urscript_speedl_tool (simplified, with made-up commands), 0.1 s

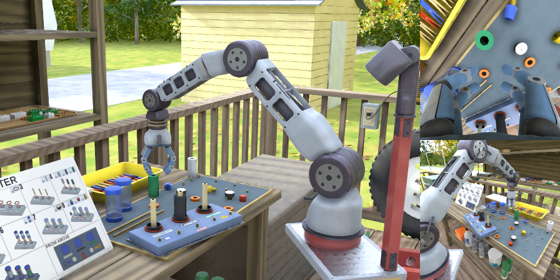R -177 536 1713, 0 100 0, 97 0 23, 40, tips 19 -28 147, 18 28 147, -18 29 146, -18 -29 146. Base. Camera 670, 0 24 97, 100 -1 0

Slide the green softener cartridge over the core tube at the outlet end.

speedl(in_tool([0.166, -0.025, 0.016, 0.00, 0.00, 0.00]), a=5)
rq_move(173)
set_thumb([0.000, 0.000, 0.000])
set_index([0.000, 0.000, 0.000])
set_middle([0.000, 0.000, 0.000])
set_ring([0.000, 0.000, 0.000])
set_base([0.000, 0.000, 0.00])
